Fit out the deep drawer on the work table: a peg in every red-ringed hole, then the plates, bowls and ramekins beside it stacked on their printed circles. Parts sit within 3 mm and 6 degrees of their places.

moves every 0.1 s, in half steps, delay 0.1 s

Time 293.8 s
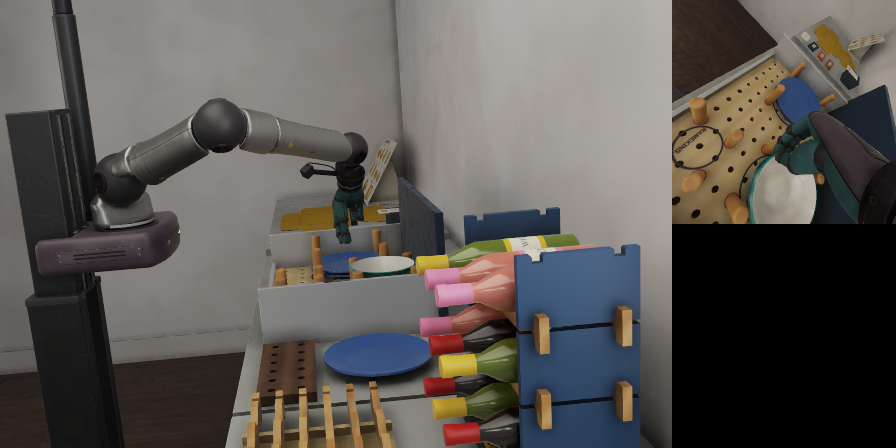C511 R495594669501600493483507598000t516543624i524553625m507551625r490540561l479540555e439520589

R478524477526504505500t500503499m499498499l500500499
R485520486514502502500
hold
hold
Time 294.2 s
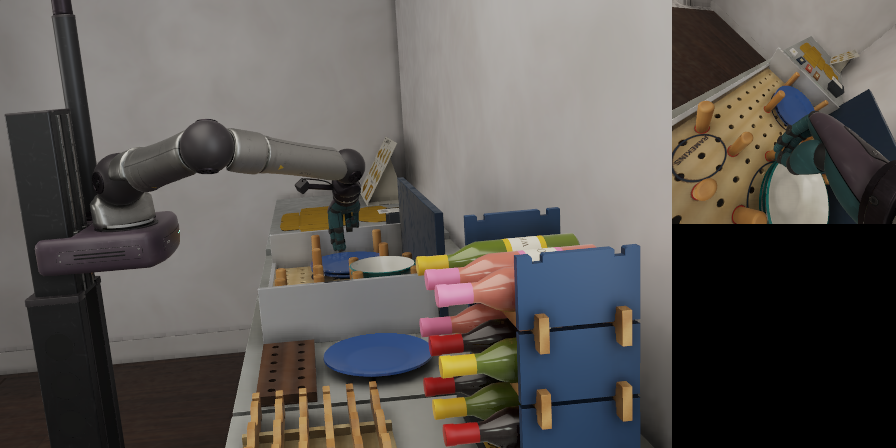C511 R493598667499600505485495599000t516543624i524553625m506551625r490541560l479540554e435527582

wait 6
R499500501
hold
hold
R497518503
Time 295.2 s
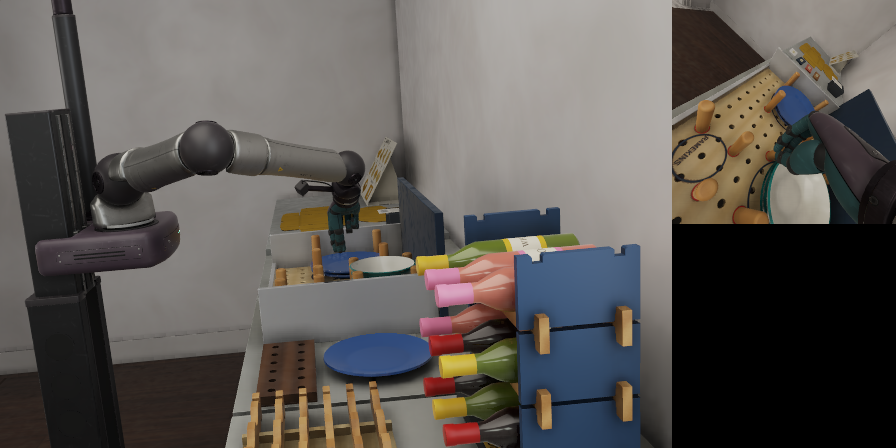C511 R493598667499600505485495599000t516543624i524553625m506551625r490541560l479540554e436527582

R497536503503500500500
R497552503
R500554500
R503546500
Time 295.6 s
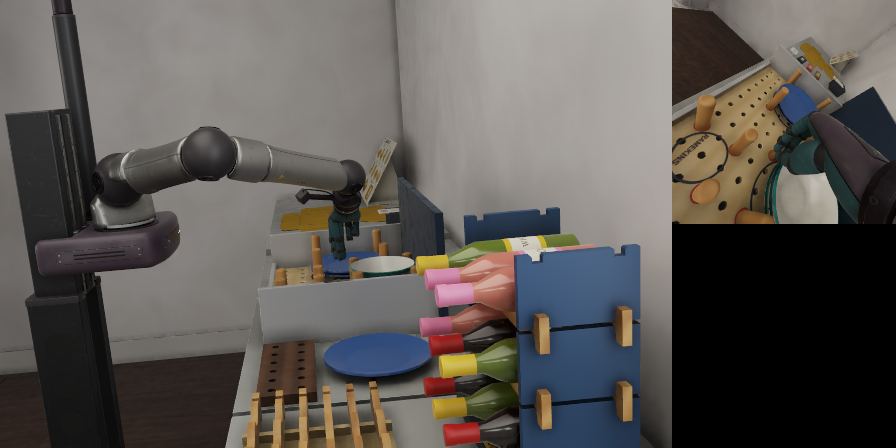C511 R493606667499600506485494599000t516543624i524553625m506551625r490541560l479540554e437531582

R504532498
R507518498
R507506498e506516503
R506502500
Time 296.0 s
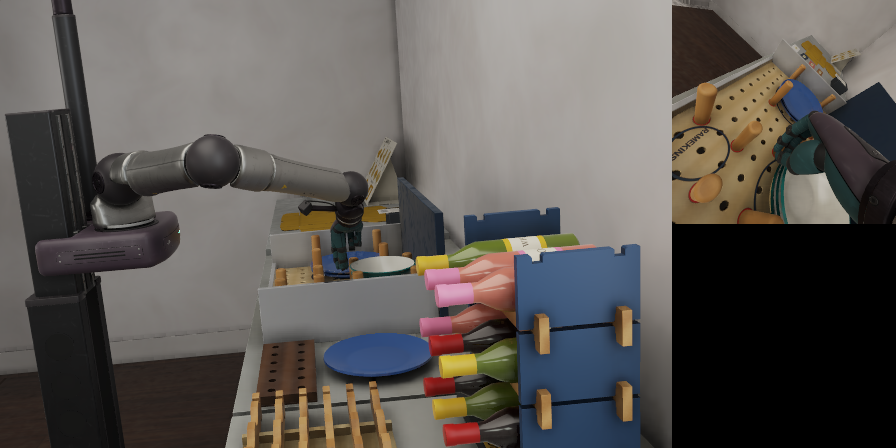C511 R494609667499600506485494599000t516543624i524553625m506551625r490541560l479540554e438534583

hold
hold
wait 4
R500498500
R501498499
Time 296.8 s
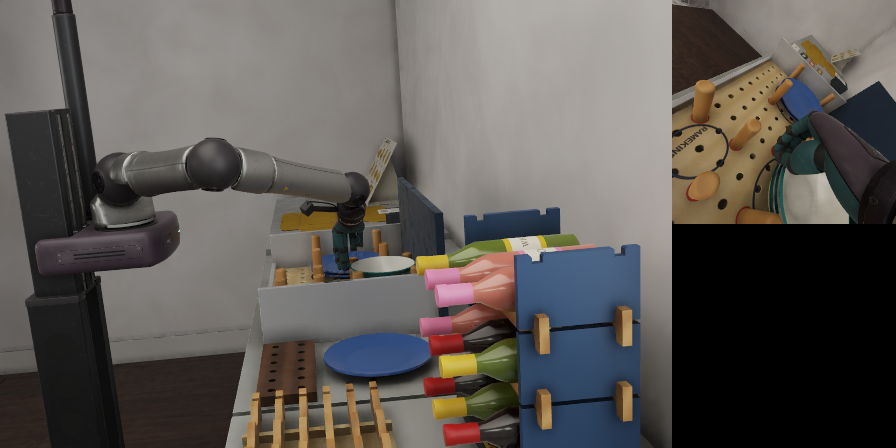C511 R494610667499600506485494599000t516543624i524553625m506551625r490541560l479540554e438535583

hold
hold
R500498500
hold
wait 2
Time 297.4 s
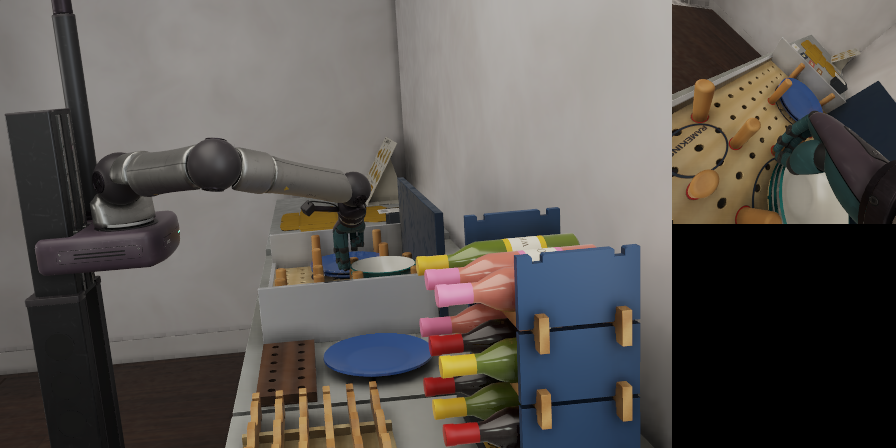C511 R495609667499600506485494599000t516543624i524553625m506551625r490541560l479540554e438535583

hold
hold
R500498500
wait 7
R492500500
R484496502
R484478502
R487458502
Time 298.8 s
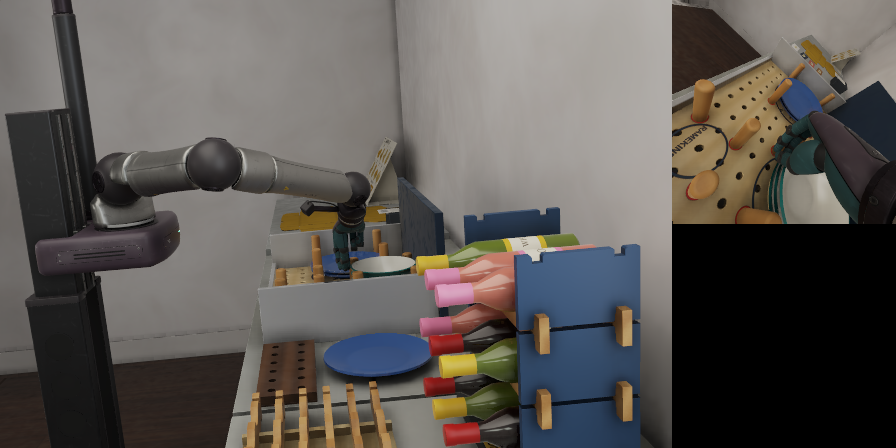C511 R494609667499600506485494599000t516543624i524553625m506551625r490541560l479540554e437534583

R493434502
R494420500
R496420502
R497432500
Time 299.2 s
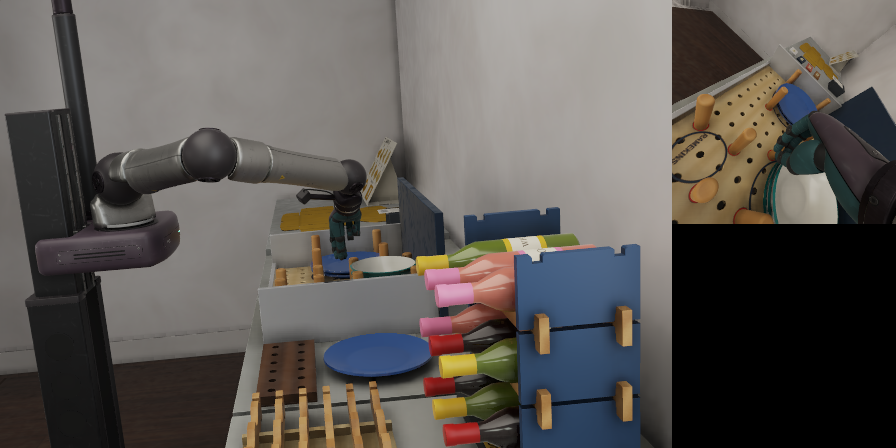C511 R493599667499600506485494599000t516543624i524553625m506551625r490541560l479540554e435527582

R497456500
hold
R499490499
hold
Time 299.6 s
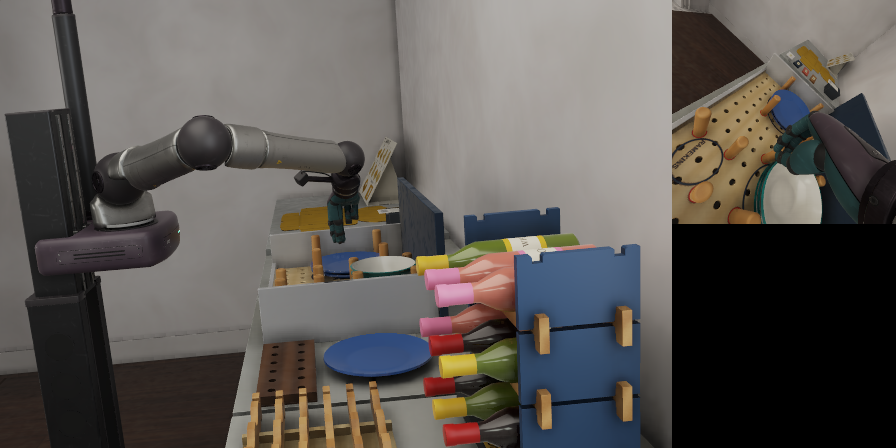C511 R493592667499600506485494599000t516543624i524553625m506551625r490541560l479540554e435524582

hold
hold
R498498493497510500500t500502499i499500500m500499499r500500501l500500501
R498498482497520500500t499495500i500505500m501505500r500500502l500500502
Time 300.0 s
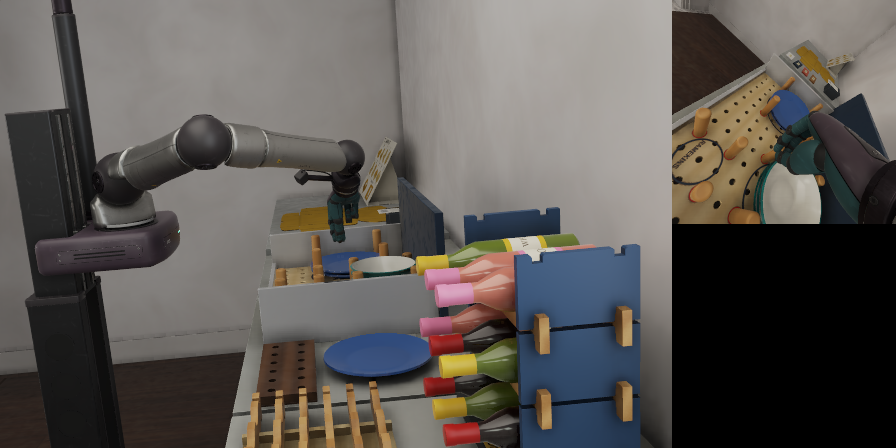C511 R493592667499600506486494599000t516543624i523553625m506551625r490541561l479540555e434524582

R498500470494532500500t499488500i501510500m501512500r500498503e468478478
R497500462494540500500t499486500i501511500m500513500r500498503l500500502
R499498458493546499500m500510500r500499503l500500502
R500498456493548499500
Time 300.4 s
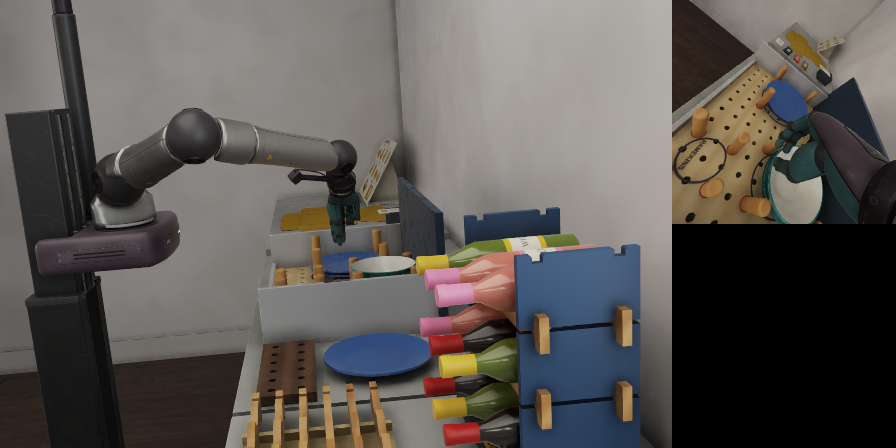C511 R493592661500600502509498600020t515530624i524565625m506564625r490539565l478540558e429519579

R500498453492550500500l500500502
R500500453493550502500r500501501
R500498453493550502500l501499501
R500498453493550502500
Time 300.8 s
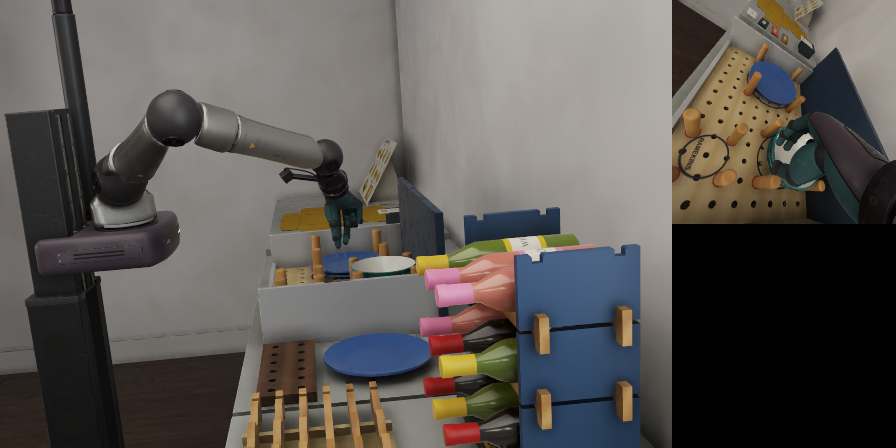C511 R493592653499600498537502593022t515529624i524565625m506565625r490540566l479540559e422509578

R500498453493550504500
R500498453493550504500
R500498453493550504500
R500498453493550504500
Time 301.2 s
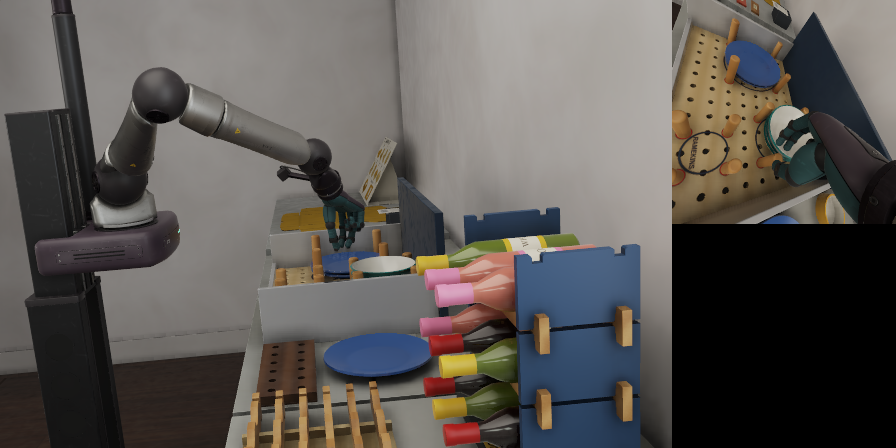C511 R494592646496600495558506581022t515529624i524565625m506565625r490540566l479539559e417498581

R500500453493550504500
R500500453494550503500
R501498452496550504500
R501498452495550506500
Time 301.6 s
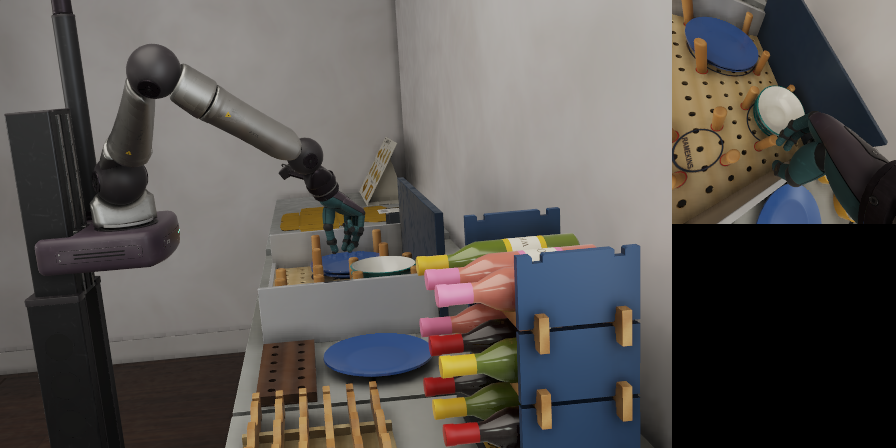C511 R494592637491599494580511559022t515529624i524565625m506565625r490540566l479539559e414488589

R501498452496550507500
R501498452496550507500e499454557
R501498452496550507500e500460555
R501498452496552507500e502464557
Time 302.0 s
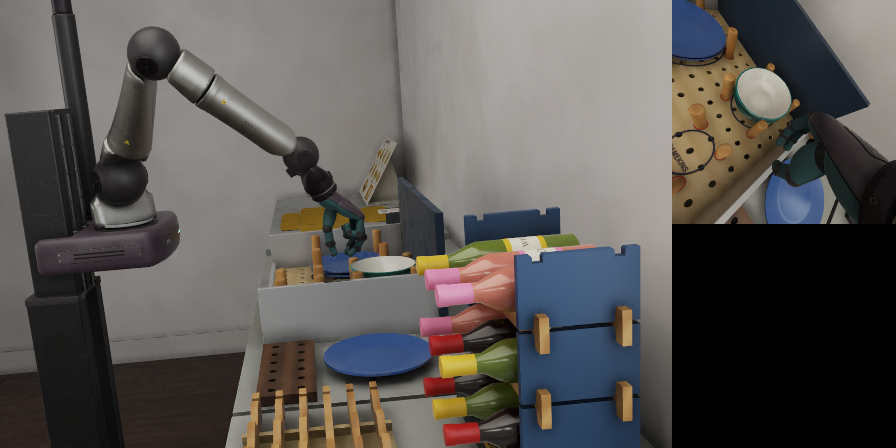C511 R494592630485599495593516534022t515529624i524565625m506565625r490540566l479539559e414480598

R500498450496552507500e505468556
R500498450497550506500e507472554
R501496449497550506500
R503498450499550507500
